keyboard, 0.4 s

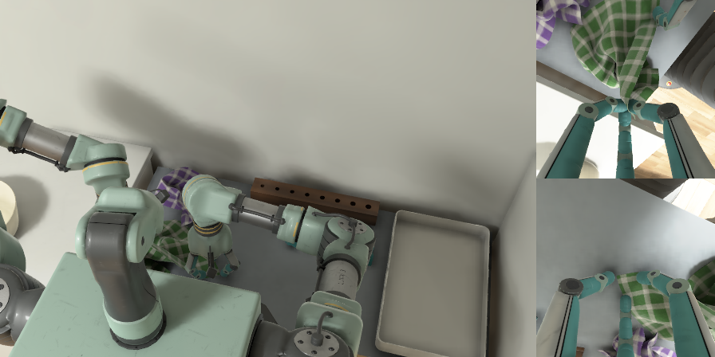R -115 1188 760, 0 100 -1, -91 0 41, 37, tips 0 -27 147, 23 13 147, -23 13 146. L -287 1091 759, 0 100 0, 73 0 -68, 0, tips 0 9 144, 7 -1 142, -3 -3 141. Camera 1205, 0 76 65, 100 0 0

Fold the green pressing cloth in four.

R> a4 f1 w2 L> z16
